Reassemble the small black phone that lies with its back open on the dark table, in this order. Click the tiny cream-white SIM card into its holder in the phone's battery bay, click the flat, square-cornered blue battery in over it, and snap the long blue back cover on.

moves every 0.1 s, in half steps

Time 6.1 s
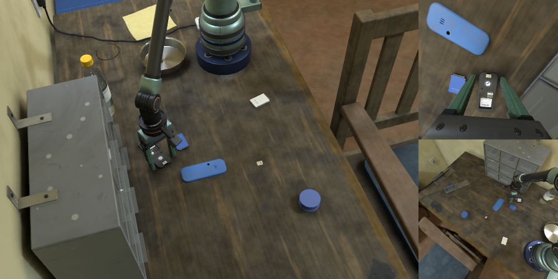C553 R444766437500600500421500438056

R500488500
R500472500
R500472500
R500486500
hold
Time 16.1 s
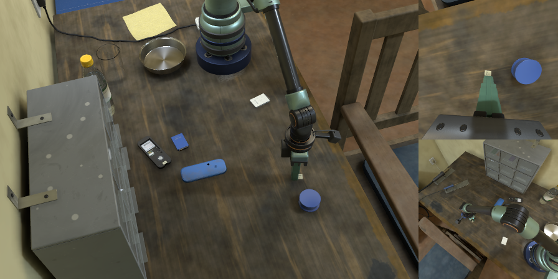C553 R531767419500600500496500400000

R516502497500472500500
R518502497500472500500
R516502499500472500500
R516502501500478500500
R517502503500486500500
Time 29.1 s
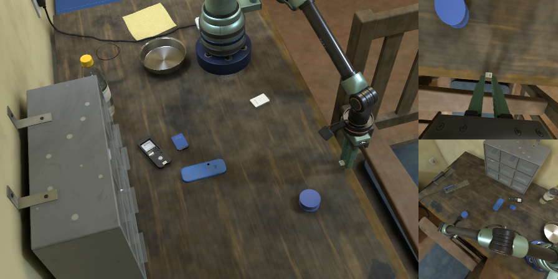C553 R564763426500600500477500597015

hold
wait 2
R490488502500504500500
R474478505500512500500
R445476508500528500500
R417480512500544500500
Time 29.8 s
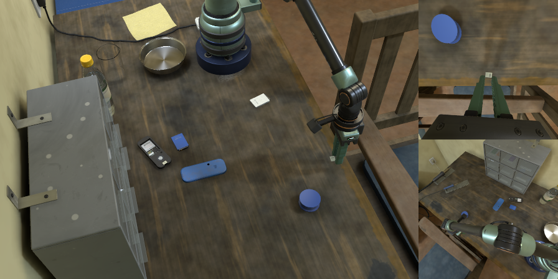C553 R558759427500600500487500599015

R395486516500556500500
R383492518500562500500
R379494519500566500500
R377494519502568500500
R381496518502568500500
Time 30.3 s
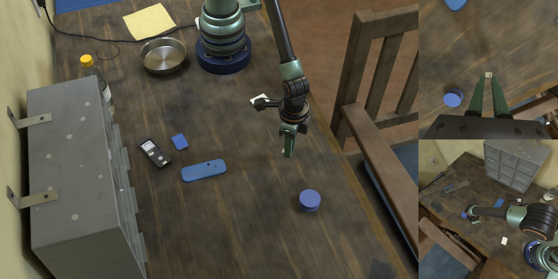C553 R524757433500600500548500588015

R381498518502570500500
R385500517502570500500
R387500517500570500500
R389500517500568500500
R391500516502568500500
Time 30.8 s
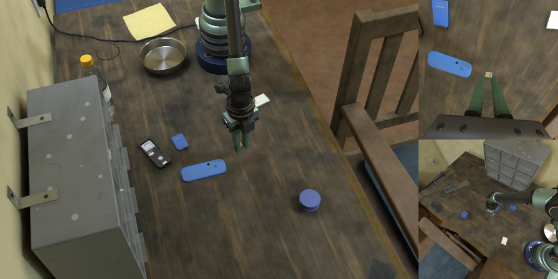C553 R494756438500600500591500541015

R393502516502568500500
R393502516500570500500
R393502516500570500500
R393502514500568500500
R393504514500568500500
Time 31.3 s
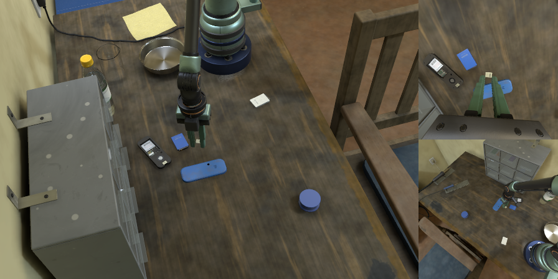C553 R466757443500600500598500479015

R393506514500568500500
R391508516500568500500
R393510516500568500500
R407512513500560500500
R425516510500546500500
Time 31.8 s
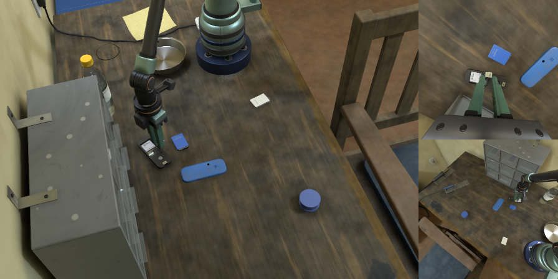C553 R439759447500600500569500428015

R450520505500530500500
R476520500498514500500
R492514500498504500500
R498506500
R500500500500500500500
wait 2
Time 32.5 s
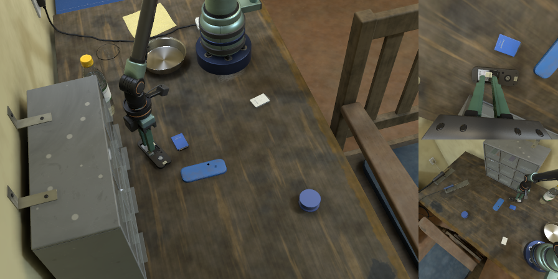C553 R434763448500600500561500421015

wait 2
R500502498
R499504496
R500504498
R500506500
R500508500
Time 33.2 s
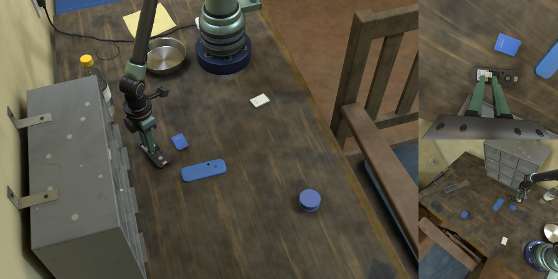C553 R434764447500600500561500421015

R500508500
R500508500
R500506500
R500504498
hold
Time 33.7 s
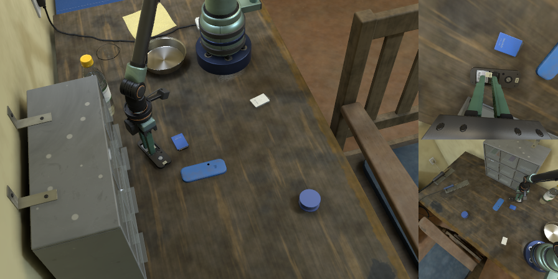C553 R434766447500600500561500421015

R500502500
hold
R500502500
R500502500
R500500500
hold
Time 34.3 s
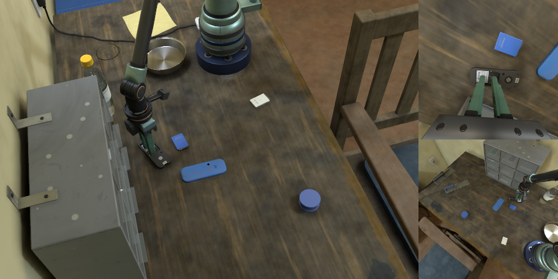C553 R434766447500600500561500421015

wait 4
R500500500500500500503
hold
hold
R500492500
R500484500
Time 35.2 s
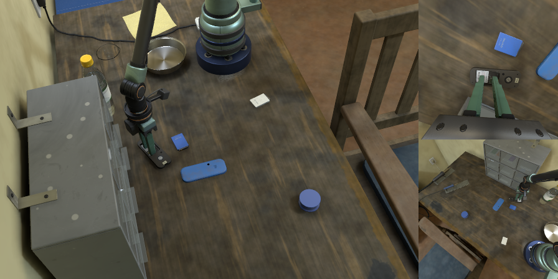C553 R434765447500600500561500421018

R500488500
R500496500
hold
hold
R500500502500514500482
R499500504500532500500
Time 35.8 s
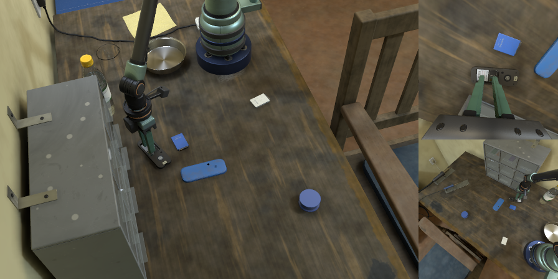C553 R434764447500600500558500419018

R497500507500556500500
R498500509500574500500
R498500511500590500500
R498500511500600500500
R498500511500606500500
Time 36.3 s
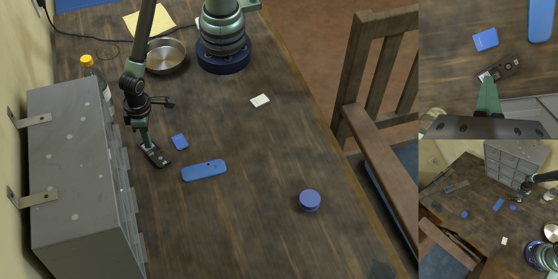C553 R434764450500600500491500400000

R498500511500604500500
R498500511500592500500
R498500509500574500500
R499500506500550500500
R499500504500532500500
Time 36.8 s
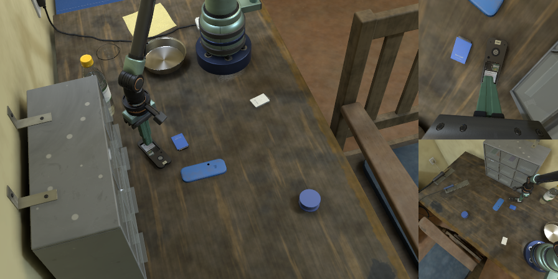C553 R433764452500600500426500433000

R498500502500516500500
R500500500
hold
hold
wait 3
R500492500
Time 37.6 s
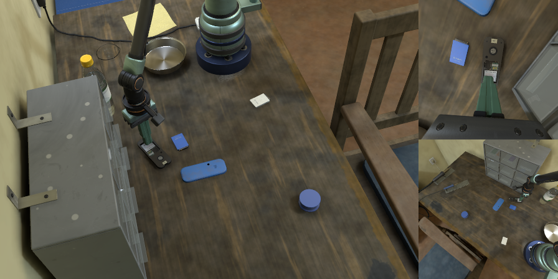C553 R433764452500600500421500438000

R502484502
R510470510
R520462519
R522462522
R522470522
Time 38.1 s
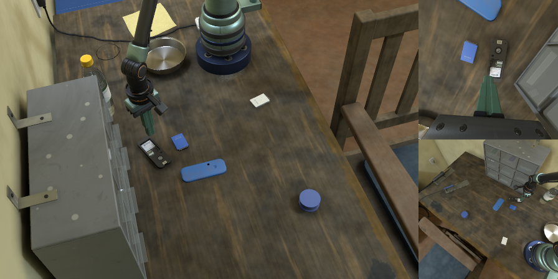C553 R436757455500600500421500438000

R515484514
R505496505
hold
hold
hold
R515488491
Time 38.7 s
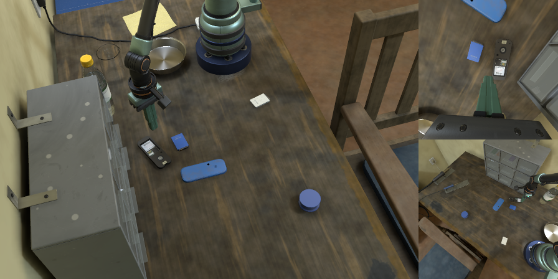C553 R438754457500600500421500438000

R535474481500502500500
R563454468500506500500
R588436457500510500500
R608422445500510500500
R619414439500510500500
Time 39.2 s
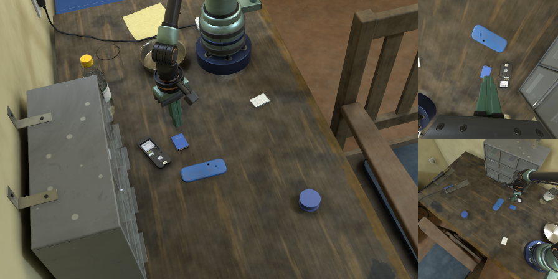C553 R460738446500600500417500444000

R623410438500512500500
R625408438500512500500
R623412438500512500500
R619416439500512500500
R606432446500510500500
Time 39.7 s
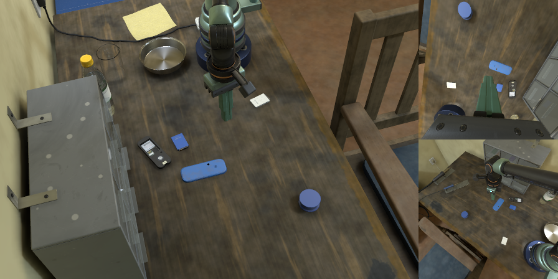C553 R492715429500600500412500453000

R591450454500508500500
R565474467500506500500
R541492478500504500500
R518500488
R506500497
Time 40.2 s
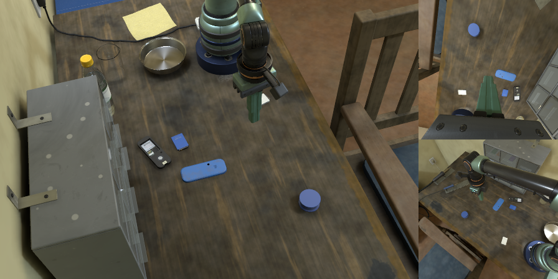C553 R504710423500600500410500456000

hold
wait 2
R500500498500488500500
R501500496500472500500
R503500493500444500500
R502500489500420500500
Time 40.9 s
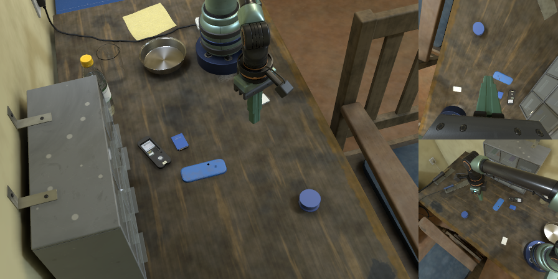C553 R504710422500600500422500438000

R502500487500404500500
R504500487500396500500
R504500487500394500500
R504500487500392500500
R504500487500390500500
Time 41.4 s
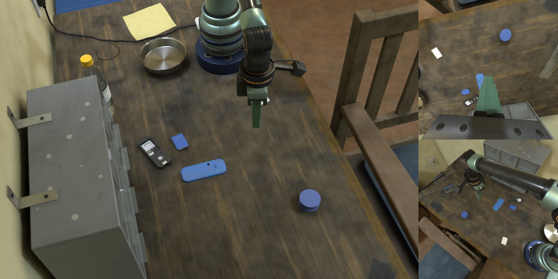C553 R505710419500600500504500400000

R504500489500392500500
R504500487500392500500
R504500487500392500500
R502500487498392500500
R502500487500394500500
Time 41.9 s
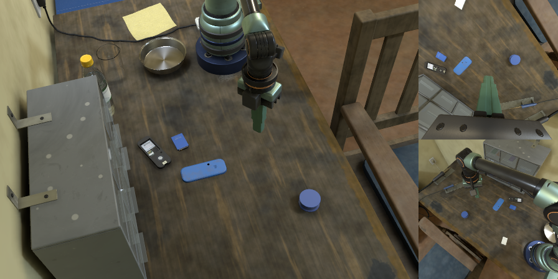C553 R506710415500600500586500450000

R502500489500406500500
R502500491500420500500
R503500493500440500500
R501500494500460500500
R502500498500480500500
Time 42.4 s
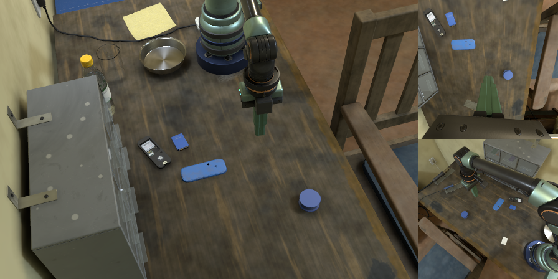C553 R506710413500600500599500513000

hold
R500500500
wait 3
R489504506500512500500
R474510513500526500500
R453516521500546500500
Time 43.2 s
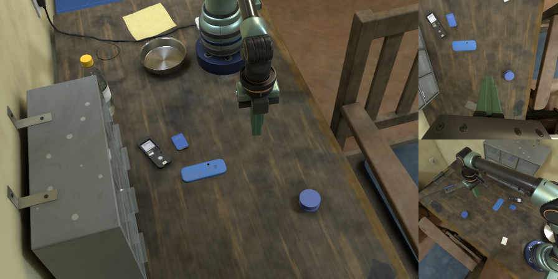C553 R504711414500600500600500506000

R438520528500562500500
R425526534500576500500
R420530537500584500500
R416532540500586500500
R418532540500586500500
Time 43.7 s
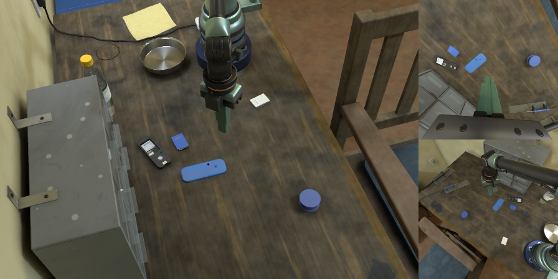C553 R484718424500600500581500441000

R418536538500586500500
R420538537500586500500
R420540537500588500500
R420542537500588500500
R420546537500588500500
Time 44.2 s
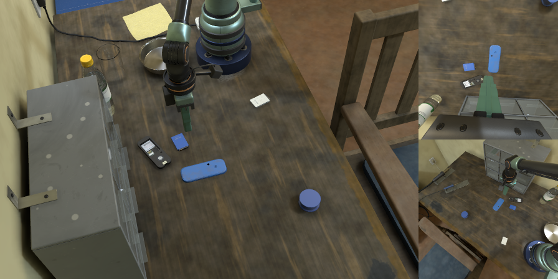C553 R462728434500600500513500401000

R421550537500586500500
R421558537500586500500
R421568537500586500500
R429580534500578500500
R438588530500568500500
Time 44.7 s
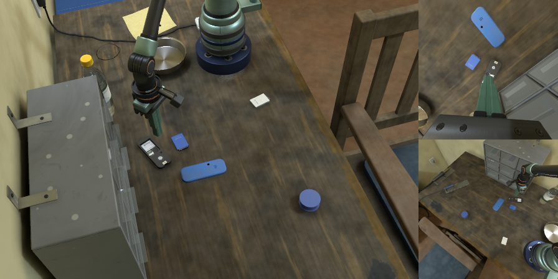C553 R442746444500600500439500421000

R457586520500548500500
R476576511498528500500
R488554502498512500500
R496534501
R500514500
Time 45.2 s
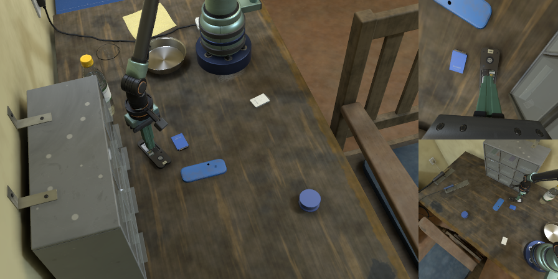C553 R435763447500600500421500438000

hold
hold
R500500498
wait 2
R500500500500500500540
R500500500500500500540
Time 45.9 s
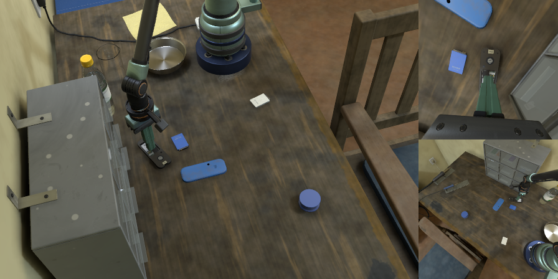C553 R435764447500600500421500438000

R500500500500500500540
R500500500500500500540
R500500500500500500516
hold
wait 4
R502500500
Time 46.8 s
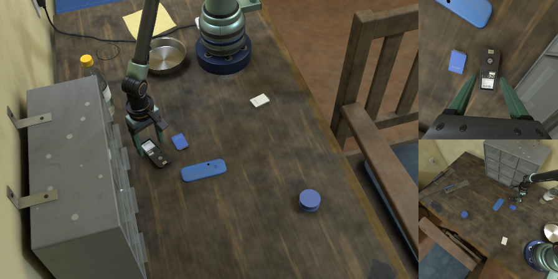C553 R435764447500600500421500438056

R503502495
R503506495
R502508498
R500510500
R500510500
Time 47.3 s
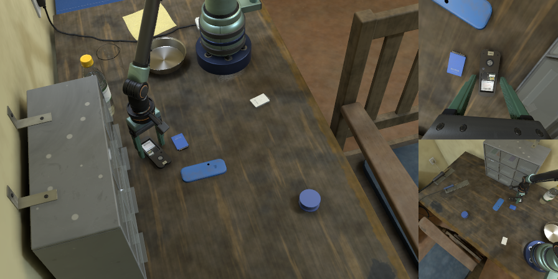C553 R436765447500600500421500438056

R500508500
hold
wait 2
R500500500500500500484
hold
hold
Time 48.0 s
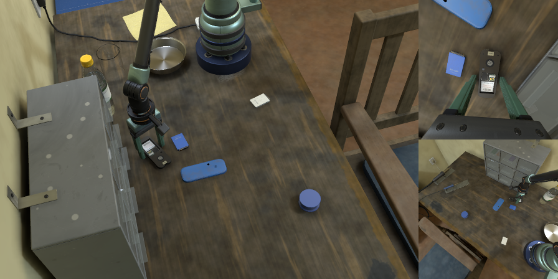C553 R436766447500600500421500438043

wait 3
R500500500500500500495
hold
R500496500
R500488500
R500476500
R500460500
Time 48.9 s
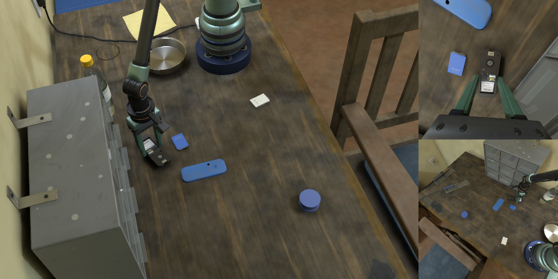C553 R436764447500600500421500438043

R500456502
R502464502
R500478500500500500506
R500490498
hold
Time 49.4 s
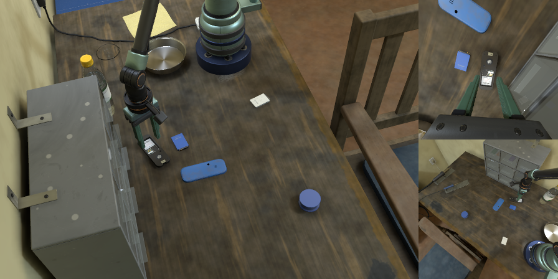C553 R436756447500600500421500438040

hold
hold
R500502500500500500516
R504512497500504500500
R507524495500508500500
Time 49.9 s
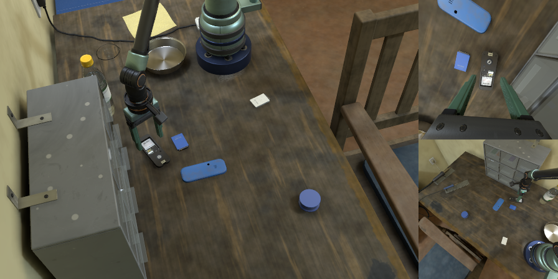C553 R436757446500600500421500439056

R507528495500508500500
R504526497
R500524500
R498518500
R500510500
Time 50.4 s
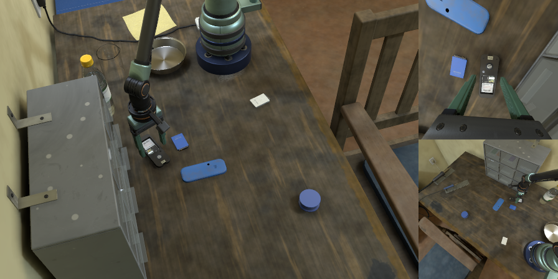C553 R437763446500600500419500442056

hold
hold
hold
R500502500
R500506500
R500508500
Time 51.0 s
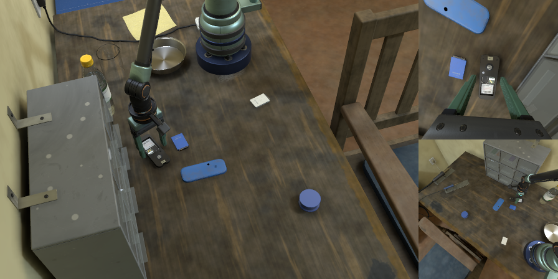C553 R437764446500600500419500442056

R500508500
R500508500
R500508500
R498506500
R498504500
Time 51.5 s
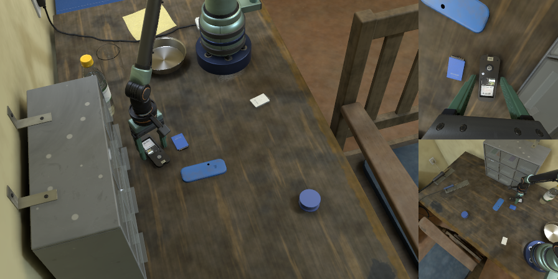C553 R437766446500600500419500442056

R500502500
hold
hold
R500500500502500500480
hold
R500500500500500500500
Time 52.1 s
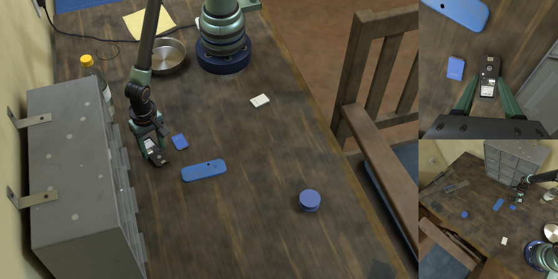C553 R437766446500600500419500442043

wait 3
R500500500500500500490
hold
hold
R500494500
R500486500
